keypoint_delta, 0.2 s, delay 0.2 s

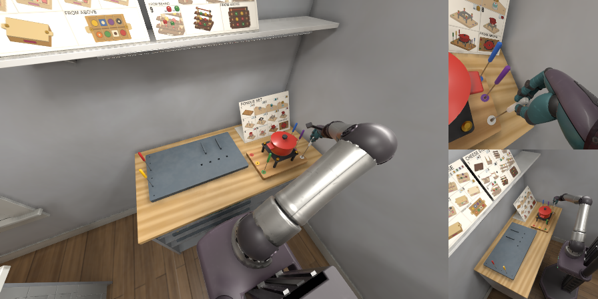R 525 631 625, 2 99 11, 39 -11 91, 3, tips 15 37 124, 24 54 126, 6 57 125, -10 38 59, -21 39 54. Base. Camera 832, 0 76 65, 100 0 0

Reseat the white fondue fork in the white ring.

R501510500501500506497501498t501511496i498494498m500495498r500500499l501500500 B500500500
